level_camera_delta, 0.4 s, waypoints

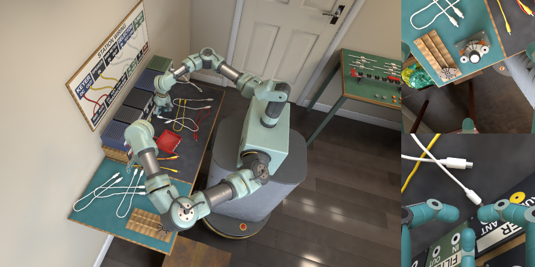R -175 1120 913, -11 99 3, -99 -11 -3, 25, tips 0 -20 133, 18 10 133, -18 10 133. L -161 880 426, 0 100 0, 23 0 97, 142, tips 0 82 147, 71 -41 147, -71 -41 147. Base. Camera 1190, 4 83 56, 100 -5 0

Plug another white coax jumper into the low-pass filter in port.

R500571501501499501501t500500500i500500500m499500500 L500500500 B500500500
